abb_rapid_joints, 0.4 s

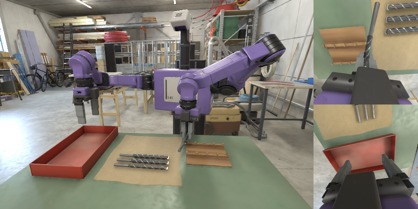R joints 96 41 104 78 -37 -138 -16, 577 -250 181, 0 0 -100, 97 26 0, 94. L joints 136 33 50 119 -38 -77 87, 414 116 88, -1 0 -100, 1 -100 0, 15. Torso joints 641. Base. Camera 1081 276 404, -88 -39 -26, -40 92 -2
T_ROB_R: MoveAbsJ [95.6,41.4,103.7,77.5,-37.2,-138.0,-15.9], vmax, fine, tool0;
T_ROB_R: g_MoveTo 94.0;
T_ROB_L: MoveAbsJ [135.6,33.0,49.6,118.5,-38.1,-76.7,87.2], vmax, fine, tool0;
T_ROB_L: g_MoveTo 15.4;
Set_torso [641.0];
Set_base [0.0,0.0,0.0];

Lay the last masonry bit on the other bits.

T_ROB_R: MoveAbsJ [95.5,41.5,103.8,77.6,-37.4,-137.9,-15.9], vmax, fine, tool0;
T_ROB_L: MoveAbsJ [122.4,22.9,58.4,96.5,-36.4,-85.0,58.1], vmax, fine, tool0;
T_ROB_L: g_MoveTo 0.3;
Set_base [0.1,0.0,0.0];
